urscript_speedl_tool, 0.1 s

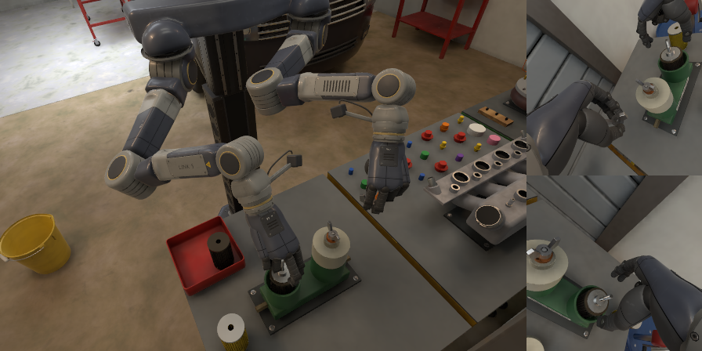R 7 582 322, -1 100 0, 51 0 -86, 73, tips 15 4 125, 23 91 127, 6 91 126, -10 40 66, -21 39 59. L 202 533 428, 0 100 0, 16 0 99, 12, tips 16 -32 124, 23 -58 125, 6 -59 125, -10 -43 56, -22 -41 51. Base. Camera 1622, -4 72 70, 100 6 0

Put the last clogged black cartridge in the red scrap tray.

speedl(in_tool([0.000, 0.005, 0.150, 0.00, 0.00, 0.00]), a=5) # right
rq_move(101) # right
set_thumb([0.001, 0.038, 0.000]) # right
set_index([-0.002, -0.068, -0.001]) # right
set_middle([0.000, -0.034, 0.000]) # right
set_ring([0.000, 0.000, 0.000]) # right
set_little([0.000, 0.000, 0.000]) # right
speedl(in_tool([0.000, 0.000, 0.000, 0.00, 0.00, 0.00]), a=5) # left
rq_move(255) # left
set_thumb([0.000, 0.000, 0.000]) # left
set_index([0.000, 0.000, 0.000]) # left
set_middle([0.000, 0.000, 0.000]) # left
set_ring([0.000, 0.000, 0.000]) # left
set_little([0.000, 0.000, 0.000]) # left
set_base([0.000, 0.000, 0.00])
